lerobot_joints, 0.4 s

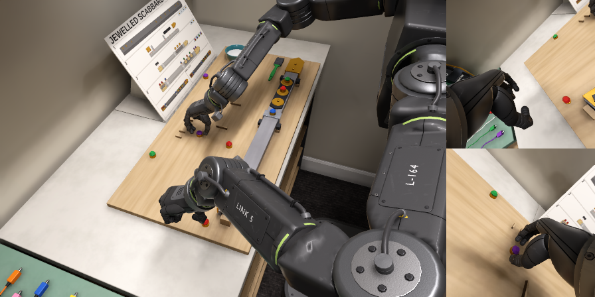R joints 74 12 -106 82 37 -64 91, 559 22 36, 0 0 -100, 100 1 0, 28, tips 13 19 104, 20 60 106, 6 60 105, -8 34 56, -18 33 50. L joints 78 90 -100 126 45 -46 55, 432 359 129, 0 0 -100, -100 -1 0, 22, tips 14 -15 90, 13 -64 91, 5 -36 62, -8 -34 55, -17 -33 50. Torso joints 734. Base. Camera 190 703 744, 28 -64 -71, -93 -37 -3
{"right_j1.pos": 74.3, "right_j2.pos": 11.9, "right_j3.pos": -106.0, "right_j4.pos": 82.1, "right_j5.pos": 36.5, "right_j6.pos": -64.2, "right_j7.pos": 90.8, "right_grip.pos": 35, "right_thumb_x.pos": 12.8, "right_thumb_y.pos": 19.2, "right_thumb_z.pos": 104.4, "right_index_x.pos": 20.2, "right_index_y.pos": 59.7, "right_index_z.pos": 105.7, "right_middle_x.pos": 5.8, "right_middle_y.pos": 59.7, "right_middle_z.pos": 105.4, "right_ring_x.pos": -8.2, "right_ring_y.pos": 34.2, "right_ring_z.pos": 55.7, "right_little_x.pos": -17.8, "right_little_y.pos": 32.7, "right_little_z.pos": 50.4, "left_j1.pos": 78.2, "left_j2.pos": 89.7, "left_j3.pos": -100.4, "left_j4.pos": 125.9, "left_j5.pos": 44.9, "left_j6.pos": -46.4, "left_j7.pos": 55.5, "left_grip.pos": 28, "left_thumb_x.pos": 13.7, "left_thumb_y.pos": -15.3, "left_thumb_z.pos": 90.4, "left_index_x.pos": 13.4, "left_index_y.pos": -63.7, "left_index_z.pos": 91.2, "left_middle_x.pos": 5.4, "left_middle_y.pos": -36.5, "left_middle_z.pos": 62.2, "left_ring_x.pos": -8.0, "left_ring_y.pos": -34.0, "left_ring_z.pos": 55.1, "left_little_x.pos": -17.5, "left_little_y.pos": -33.2, "left_little_z.pos": 49.7, "t1.pos": 733.5, "forward.pos": 0.0, "left.pos": 0.0, "turn_left.pos": 0.0}

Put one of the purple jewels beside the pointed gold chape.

{"right_j1.pos": 73.7, "right_j2.pos": 11.4, "right_j3.pos": -106.7, "right_j4.pos": 80.8, "right_j5.pos": 36.1, "right_j6.pos": -63.3, "right_j7.pos": 91.2, "right_grip.pos": 15, "right_thumb_x.pos": 12.9, "right_thumb_y.pos": 26.3, "right_thumb_z.pos": 104.4, "right_index_x.pos": 20.2, "right_index_y.pos": 48.6, "right_index_z.pos": 105.7, "right_middle_x.pos": 5.8, "right_middle_y.pos": 50.3, "right_middle_z.pos": 105.5, "right_ring_x.pos": -8.3, "right_ring_y.pos": 34.2, "right_ring_z.pos": 54.9, "right_little_x.pos": -17.6, "right_little_y.pos": 32.7, "right_little_z.pos": 50.5, "left_j1.pos": 78.2, "left_j2.pos": 89.7, "left_j3.pos": -100.5, "left_j4.pos": 125.9, "left_j5.pos": 44.8, "left_j6.pos": -46.4, "left_j7.pos": 55.5, "left_grip.pos": 28, "left_thumb_x.pos": 13.2, "left_thumb_y.pos": -14.9, "left_thumb_z.pos": 90.3, "left_index_x.pos": 13.6, "left_index_y.pos": -63.5, "left_index_z.pos": 92.0, "left_middle_x.pos": 5.4, "left_middle_y.pos": -36.5, "left_middle_z.pos": 62.4, "left_ring_x.pos": -8.0, "left_ring_y.pos": -34.1, "left_ring_z.pos": 55.1, "left_little_x.pos": -17.8, "left_little_y.pos": -33.7, "left_little_z.pos": 49.2, "t1.pos": 733.8, "forward.pos": 0.0, "left.pos": 0.1, "turn_left.pos": 0.0}
